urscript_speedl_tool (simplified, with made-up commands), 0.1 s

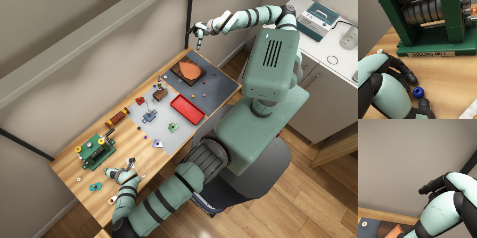R 94 849 778, -37 91 -18, -43 0 90, 60, tips 13 -11 103, 13 88 104, 5 36 62. L -266 1149 239, -1 93 37, 100 1 0, 17, tips 14 -19 91, 14 -60 92, 5 -36 62. Base. Camera 1970, 3 91 41, 100 -3 0

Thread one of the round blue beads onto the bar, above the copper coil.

right: speedl(in_tool([0.000, 0.000, 0.000, 0.00, 0.00, 0.00]), a=5)
right: rq_move(65)
right: set_thumb([0.000, 0.000, 0.000])
right: set_index([0.000, 0.000, 0.000])
right: set_middle([0.000, 0.000, 0.000])
left: speedl(in_tool([0.000, 0.000, 0.000, 0.00, 0.00, 0.00]), a=5)
left: rq_move(202)
left: set_thumb([0.000, 0.000, 0.000])
left: set_index([0.000, 0.000, 0.000])
left: set_middle([0.000, 0.000, 0.000])
set_base([0.000, 0.000, 0.00])
